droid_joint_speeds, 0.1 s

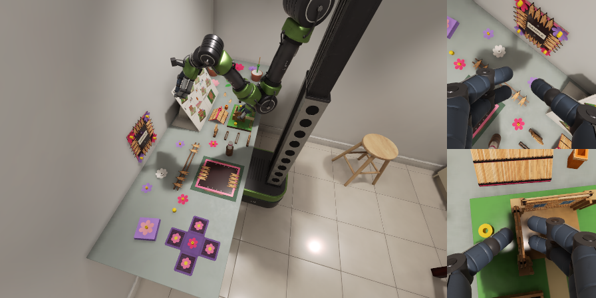R joints -75 -19 97 -24 -37 168, 259 60 63, 50 -9 -86, -3 -100 9, 15, tips 0 -17 145, 12 15 146, -12 14 146. L joints 33 5 136 40 -104 104, 482 399 420, 43 30 -85, 57 -82 0, 20, tips 0 19 145, 12 -18 147, -12 -18 147. Torso joints 816. Base. Camera 143 1017 935, 13 -60 -79, -96 -27 5

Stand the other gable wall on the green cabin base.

[0.00, 0.00, 0.04, 0.02, -0.03, -0.02, 0.87, 0.000, 0.000, 0.000, 0.000, 0.000, 0.000, 0.000, 0.012, 0.010, 0.00, 0.00, 0.00, 0.00, 0.00, 0.00, 0.84, 0.000, 0.000, 0.000, 0.000, 0.000, 0.000, 0.000, 0.000, 0.000, 0.001, 0.000, 0.000, 0.00]
